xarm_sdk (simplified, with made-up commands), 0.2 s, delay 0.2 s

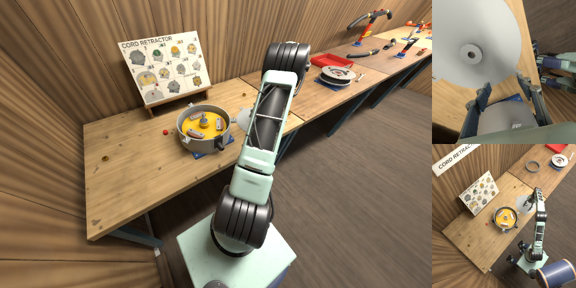R 396 -419 938, 2 33 -94, -98 18 5, 71. Base. Camera -14 95 1461, 54 -34 -77, -52 -85 0
arm.set_servo_cartesian([395.8, -419.5, 938.2, 177.2, 18.9, -101.2])
arm.set_gripper_position(437)
base.move(0.0, 0.0, 0.0)

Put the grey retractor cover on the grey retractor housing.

arm.set_servo_cartesian([427.3, -497.9, 927.4, 179.9, 1.6, -74.0])
base.move(0.0, -0.1, 0.0)
